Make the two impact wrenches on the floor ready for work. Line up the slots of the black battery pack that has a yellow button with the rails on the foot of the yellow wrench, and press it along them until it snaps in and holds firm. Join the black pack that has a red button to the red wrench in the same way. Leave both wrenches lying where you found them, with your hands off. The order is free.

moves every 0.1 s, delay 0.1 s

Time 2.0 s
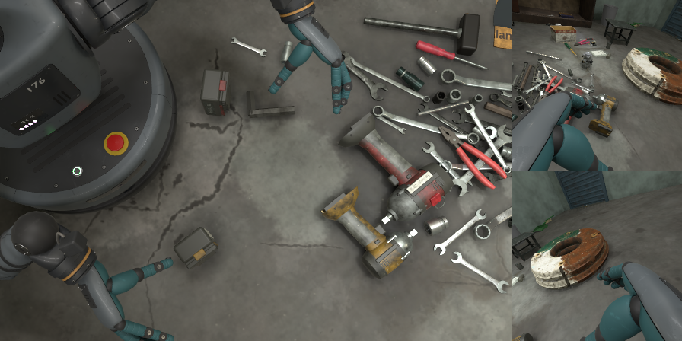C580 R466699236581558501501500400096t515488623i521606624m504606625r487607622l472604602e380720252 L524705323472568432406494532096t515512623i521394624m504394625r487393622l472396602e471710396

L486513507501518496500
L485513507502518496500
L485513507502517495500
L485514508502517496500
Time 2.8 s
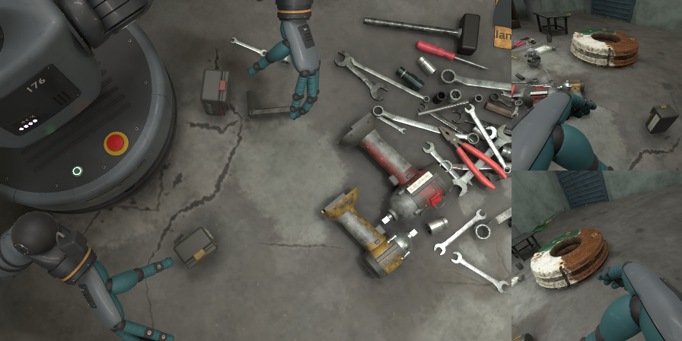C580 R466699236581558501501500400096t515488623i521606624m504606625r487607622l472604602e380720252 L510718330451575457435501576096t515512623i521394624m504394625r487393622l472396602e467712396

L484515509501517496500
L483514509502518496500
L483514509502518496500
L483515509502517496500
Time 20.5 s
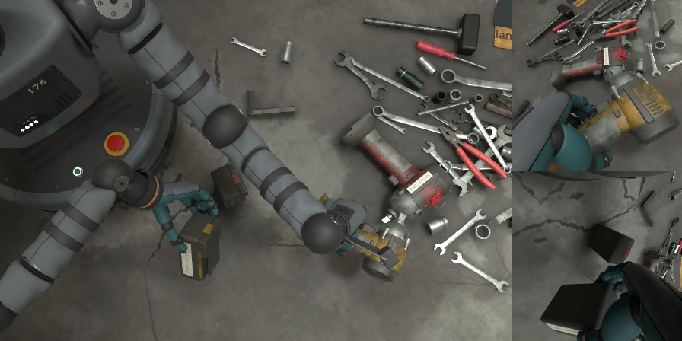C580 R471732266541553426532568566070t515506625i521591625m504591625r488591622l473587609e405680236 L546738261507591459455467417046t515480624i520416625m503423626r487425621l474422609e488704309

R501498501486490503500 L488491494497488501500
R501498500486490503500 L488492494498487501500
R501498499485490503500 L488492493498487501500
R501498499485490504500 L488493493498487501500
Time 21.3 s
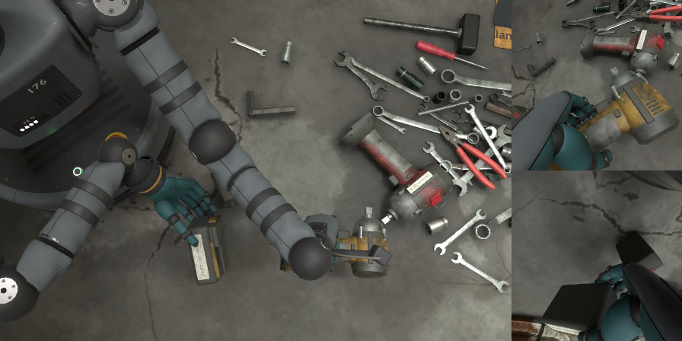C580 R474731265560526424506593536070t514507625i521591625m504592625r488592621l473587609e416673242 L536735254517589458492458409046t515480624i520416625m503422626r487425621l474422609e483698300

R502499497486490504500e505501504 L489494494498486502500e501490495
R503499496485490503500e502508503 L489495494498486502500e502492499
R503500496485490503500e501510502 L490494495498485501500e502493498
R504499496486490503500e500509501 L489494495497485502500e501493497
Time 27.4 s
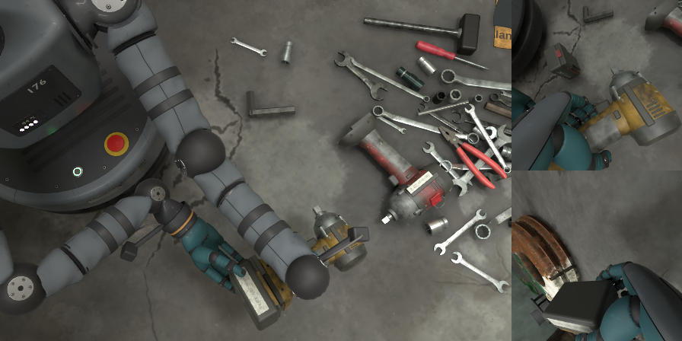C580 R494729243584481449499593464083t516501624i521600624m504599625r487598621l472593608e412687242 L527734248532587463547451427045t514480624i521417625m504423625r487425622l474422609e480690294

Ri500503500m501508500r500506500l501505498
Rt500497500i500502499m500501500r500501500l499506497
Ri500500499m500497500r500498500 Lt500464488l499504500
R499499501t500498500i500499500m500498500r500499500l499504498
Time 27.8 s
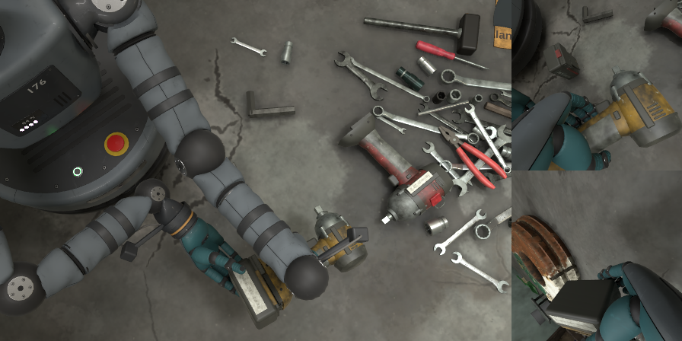C580 R494729243584481449499593464096t515491624i521608623m504608625r487606621l472600605e412687242 L527734248533587463547451427045t513480624i522417625m504423625r487425622l474421609e479690294

R492501505t500497499i500496501r500502500l500504498
R485503509i500494502
R478505513i500492503r500501500 Lt503464488i499521497r501506499l500506501
R474505515i500492503e488517499
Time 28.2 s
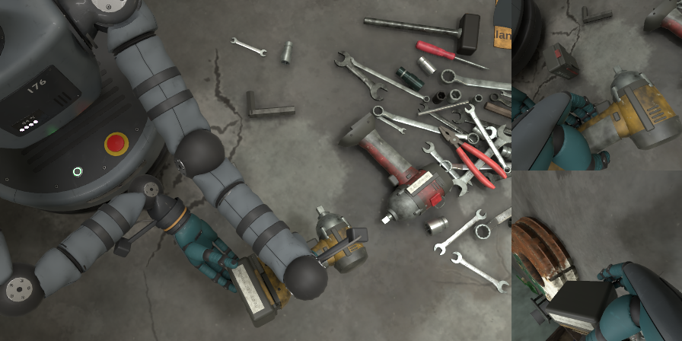C580 R490730246584481449499593464096t515488623i521605624m504606625r487607621l472605602e411688242 L527734248533587463547451427045t511480624i522418625m504422625r487424622l474419609e479690294

R476505514i500499501e488517499
R480504512i500504499e492512500 Lt504464488l500505500
R486503508i500506498
R492501505
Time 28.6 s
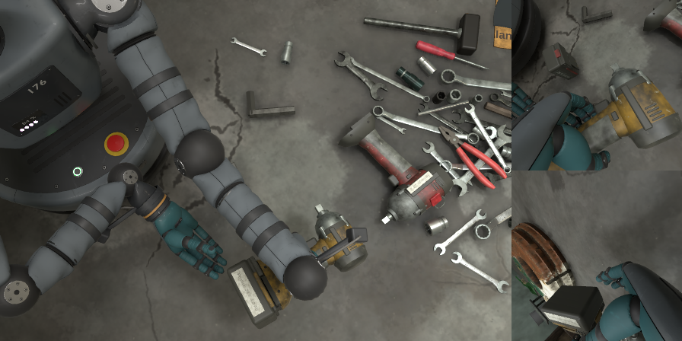C580 R480732252584481449499593464096t515488623i521603625m504606625r487607621l472605602e407693241 L527734248534587463547451427045t512480624i522418625m504422626r488423622l473419609e479690294

R496500502
Lt505464488m500514496
hold
hold
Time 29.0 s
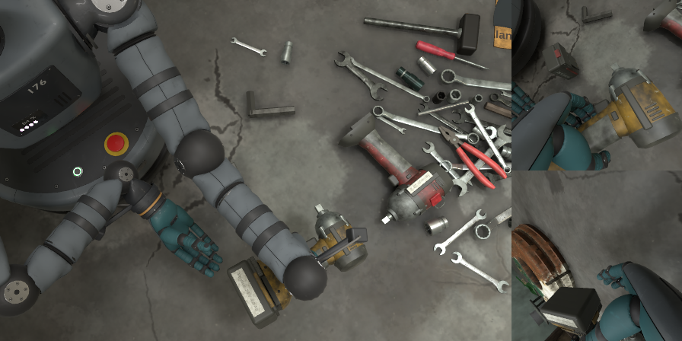C580 R479732252584481449499593464096t515488623i521606624m504606625r487607621l472605602e406694241 L527734248534587463547450427045t512480624i522418625m504422626r488423622l474419609e479690294

hold
hold
Lt505464488r500507498l502505500
hold
hold
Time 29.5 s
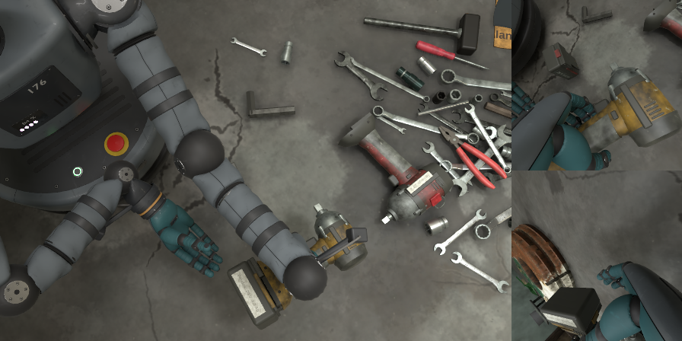C580 R479732252584481449499593464096t515488623i521606624m504606625r487607621l472605602e406694241 L527734248534587463547450427045t513480624i522418625m504422626r488423622l474420609e479690294

hold
hold
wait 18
Lt505464488i499521497l503505500
hold
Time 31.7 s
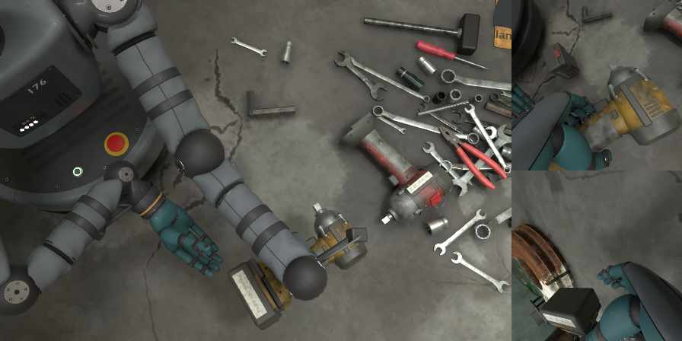C580 R479732252584481449499593464096t515488623i521606624m504606625r487607621l472605602e406694241 L527734248534587463547451427044t514480624i522418625m504423626r487424622l474420609e479690294

hold
hold
Lt502465488l501503500
hold
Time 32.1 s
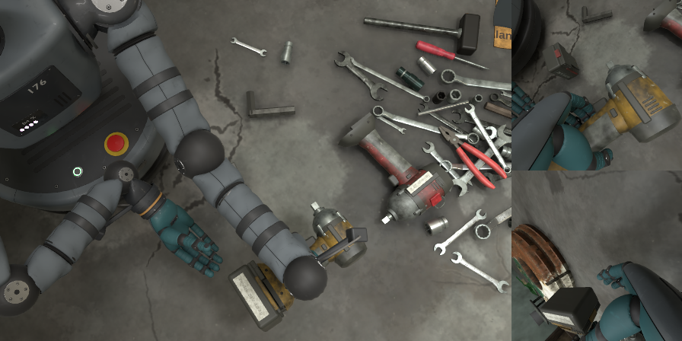C580 R479732252584481449499593464096t515488623i521606624m504606625r487607621l472605602e406694241 L527734248534587463547451427044t516479624i521418625m504423626r487424622l475421609e479690294

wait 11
Lt501465488
hold
hold
hold
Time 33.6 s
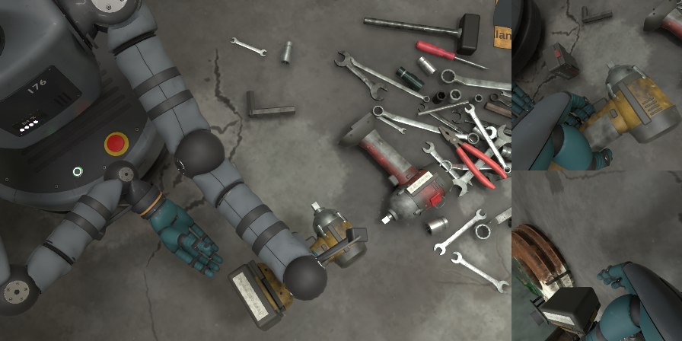C580 R479732252584481449499593464096t515488623i521606624m504606625r487607621l472605602e406694241 L527734248534587463547451427044t515479624i521418625m504422626r487424622l475420609e479690294

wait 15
Lt500465488m500514496r501507498
hold
hold
hold
hold
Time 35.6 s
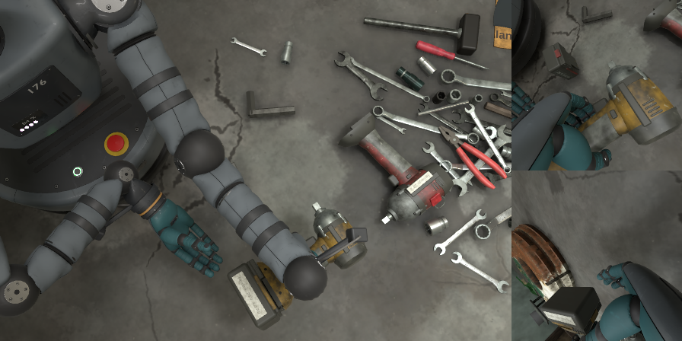C580 R479732252584481449499593464096t515488623i521606624m504606625r487607621l472605602e406694241 L527734248534587463547451427044t514479624i521418625m504422626r488423622l475420609e479690294

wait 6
Lt503465488l501505501
hold
hold
Ll501503500
hold
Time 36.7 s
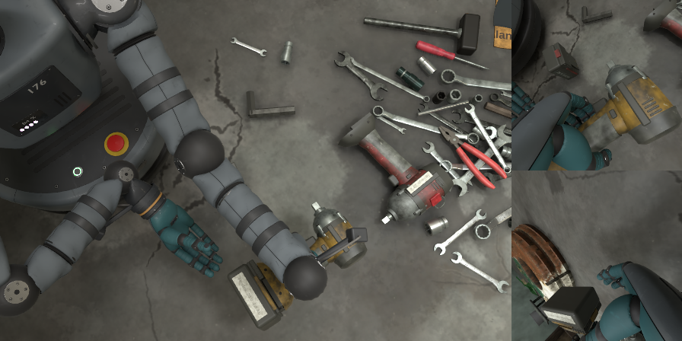C580 R479732252584481449499593464096t515488623i521606624m504606625r487607621l472605602e406694241 L527734248534587463547450427044t515479624i521418625m504422626r488423622l475420609e479690294

hold
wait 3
L499494502501504501500
L500494503502509500500
L503494504502514499500e509503507
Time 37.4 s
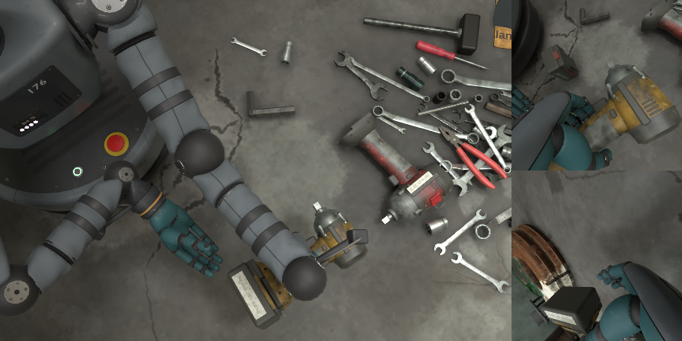C580 R479732252584481449499593464096t515488623i521606624m504606625r487607621l472605602e406694241 L527734248532587462543451424044t515479624i521418625m504422626r488423622l475420609e479690294

L506494505502517499500e513504510
L508495507503518499500e512503509
L509496507503518499500
L510496507504518498500
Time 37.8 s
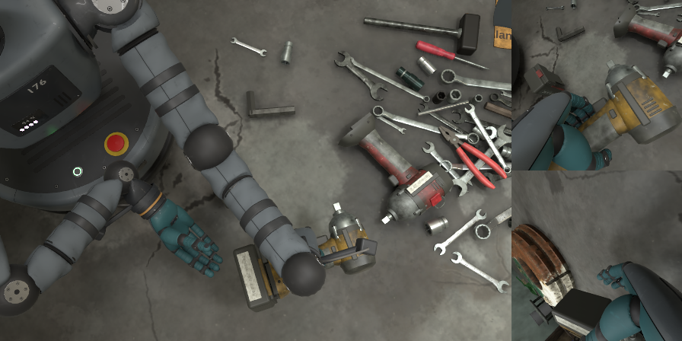C580 R479732252584481449499593464096t515488623i521606624m504606625r487607621l472605602e406694241 L530734250526587458521453414044t515479624i521418625m504422626r488423622l475420609e482693297

L510496507504518498500
L511495508503518499500
L511496509504517500500
L512497509504517499500
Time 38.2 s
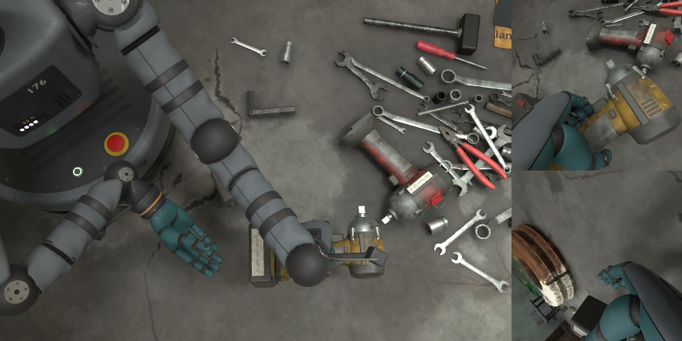C580 R479732252584481449499593464096t515488623i521606624m504606625r487607621l472605602e406694241 L535735252517588456494457410044t515479624i521418625m504422626r488423622l475420609e485696301

L512498509504518499500
L512499510504518499500
L512499510504518499500
L513500511505517499500
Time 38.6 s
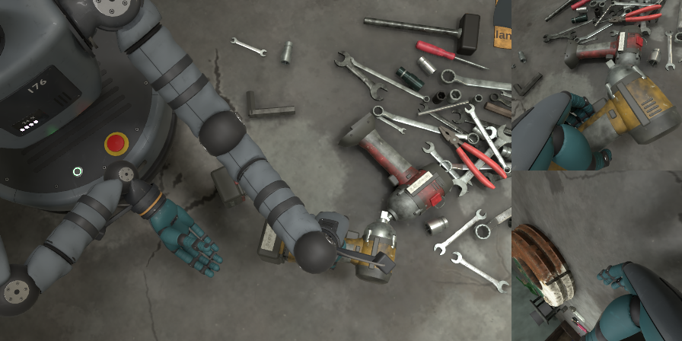C580 R479732252584481449499593464096t515488623i521606624m504606625r487607621l472605602e406694241 L540737256508590458469462413044t515479624i521418625m504423626r488423622l475420609e488699305

L514501511505517498500
L514502511504518498500t504464487i500521497m500513497r500506499l498501500
L514504512505518498500
L515506512505518498500
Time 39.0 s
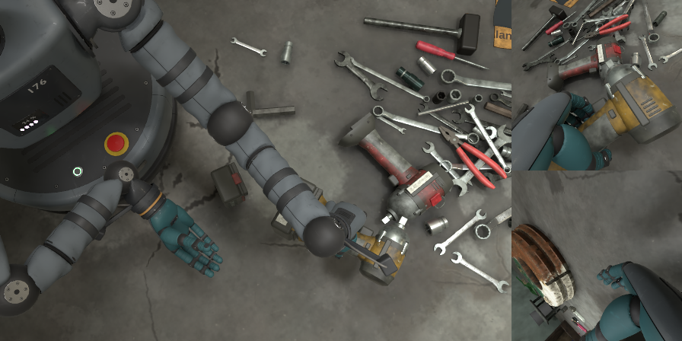C580 R479732252584481449499593464096t515488623i521606624m504606625r487607621l472605602e406694241 L546741260500592462445468423044t515479624i521418625m504422626r487423622l474419609e491702310

L515510512504517498500r501507498l500503500
L517517513504516498500
L516524512504514498500
L512534509503508498500
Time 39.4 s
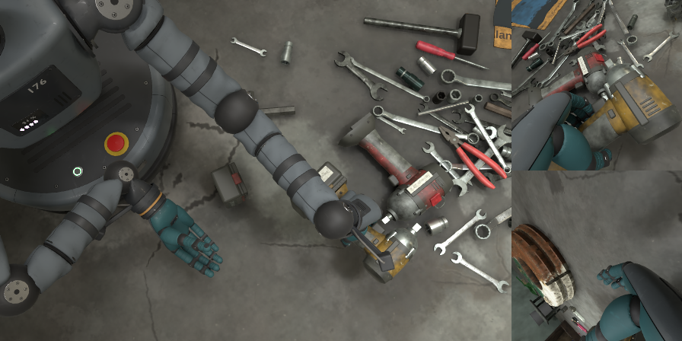C580 R479732252584481449499593464096t515488623i521606624m504606625r487607621l472605602e406694241 L553749265494594467426474438044t515479624i521418625m504422626r488423622l473420609e493705317

L506541504
L502538502
L500528501
L500517500
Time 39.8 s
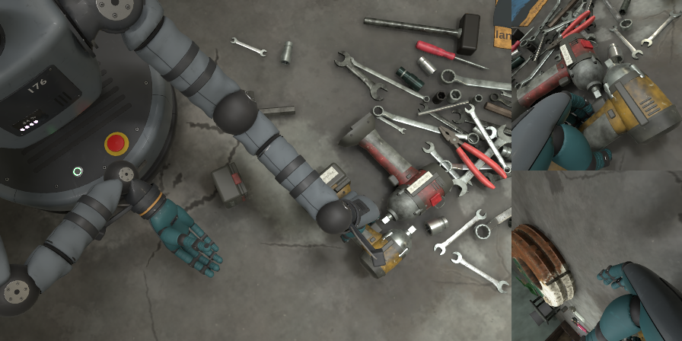C580 R479732252584481449499593464096t515488623i521606624m504606625r487607621l472605602e406694241 L556768267493594468423475442043t515479624i521418625m504423626r488423622l473420609e493706317

L499511501
L499506501i500523496m501511496r500505499l499503500
L500502501
L500499500
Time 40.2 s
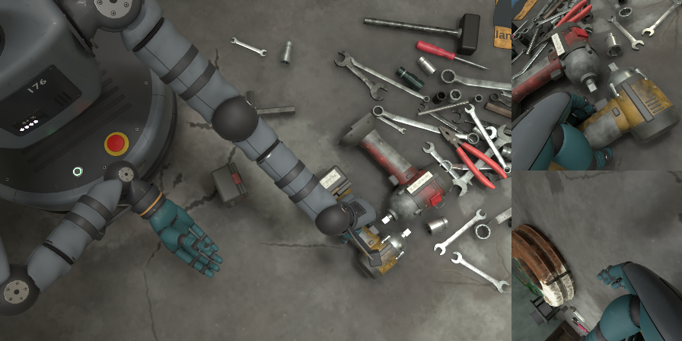C580 R479732252584481449499593464096t515488623i521606624m504606625r487607621l472605602e406694241 L556775267493595468423474442042t517478624i521417625m504425625r488426621l473422609e493702313

Ll500503500
hold
hold
Lt501464487m501509498
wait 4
Lt500465486l501503500
hold
L500497501
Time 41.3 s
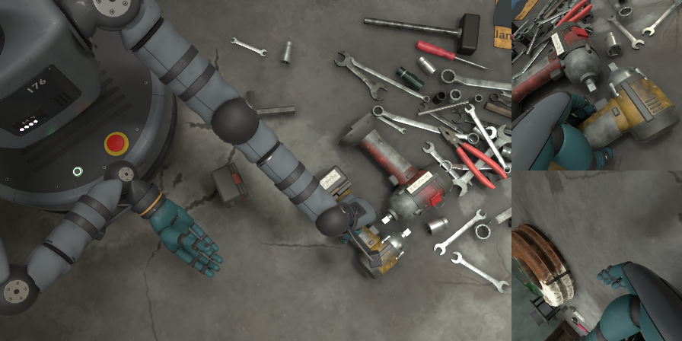C580 R479732252584481449499593464096t515488623i521606624m504606625r487607621l472605602e406694241 L556775267493595469423475441041t517478624i521418625m504425625r488426621l473422609e493700311

hold
hold
Lt499465487
hold
hold
hold
hold
hold
hold
hold
hold
hold
Lt498465487r501503500
hold
hold
hold
hold
hold
hold
hold
hold
hold
hold
hold
hold
hold
Lt497465487
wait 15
L499494502501500501500
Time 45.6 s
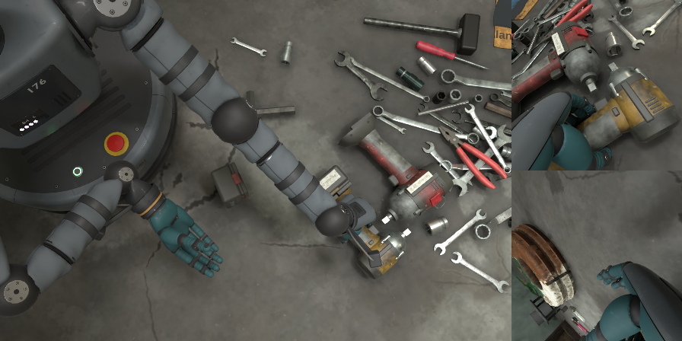C580 R479732252584481449499593464096t515488623i521606624m504606625r487607621l472605602e406694241 L556775267493595469423475441041t516478624i521418625m504425625r488426622l473422609e493700311

hold
hold
hold
L499494502501500501500
